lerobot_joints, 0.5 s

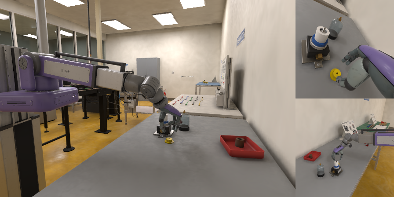R joints 16 80 106 33 -59 -55, 689 -82 61, -3 6 -100, 88 48 0, 43, tips 15 19 122, 24 77 123, 6 77 123, -8 31 78, -18 32 70. Torso joints 711. Base. Camera 642 -842 312, -7 99 -14, 100 7 -1
{"j1.pos": 16.2, "j2.pos": 80.2, "j3.pos": 106.4, "j4.pos": 32.7, "j5.pos": -58.8, "j6.pos": -55.4, "grip.pos": 47, "thumb_x.pos": 14.9, "thumb_y.pos": 18.8, "thumb_z.pos": 121.6, "index_x.pos": 23.6, "index_y.pos": 77.1, "index_z.pos": 123.1, "middle_x.pos": 6.1, "middle_y.pos": 77.4, "middle_z.pos": 122.5, "ring_x.pos": -8.4, "ring_y.pos": 31.3, "ring_z.pos": 77.9, "little_x.pos": -18.2, "little_y.pos": 32.1, "little_z.pos": 70.2, "t1.pos": 710.6, "forward.pos": 0.0, "left.pos": 0.0, "turn_left.pos": 0.0}

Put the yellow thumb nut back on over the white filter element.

{"j1.pos": 15.8, "j2.pos": 79.1, "j3.pos": 105.3, "j4.pos": 32.2, "j5.pos": -57.0, "j6.pos": -61.0, "grip.pos": 47, "thumb_x.pos": 15.0, "thumb_y.pos": 18.5, "thumb_z.pos": 121.6, "index_x.pos": 23.6, "index_y.pos": 77.3, "index_z.pos": 123.1, "middle_x.pos": 6.1, "middle_y.pos": 77.4, "middle_z.pos": 122.5, "ring_x.pos": -8.4, "ring_y.pos": 31.1, "ring_z.pos": 77.8, "little_x.pos": -17.9, "little_y.pos": 32.0, "little_z.pos": 70.5, "t1.pos": 710.7, "forward.pos": 0.0, "left.pos": 0.0, "turn_left.pos": 0.0}
